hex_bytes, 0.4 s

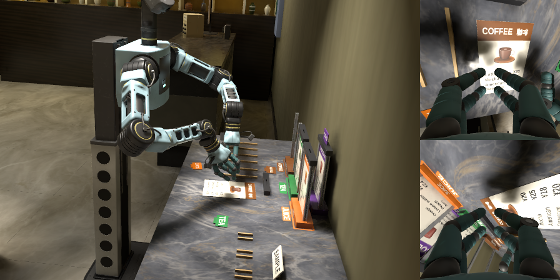R 121 682 1528, 57 81 10, -72 43 55, 13, tips 19 -14 131, 19 15 131, -19 15 131, -19 -15 131. L 120 691 1662, -1 97 -22, -5 -22 -97, 14, tips 19 15 131, 19 -15 131, -19 -15 131, -19 15 131. Base. Camera 782, 2 34 94, 100 -5 0

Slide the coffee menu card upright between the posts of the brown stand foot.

8258298115F99C3D0BE17800800800800800800800800800800800800800800800800800800E02800800800800800800800800800800800800800800800
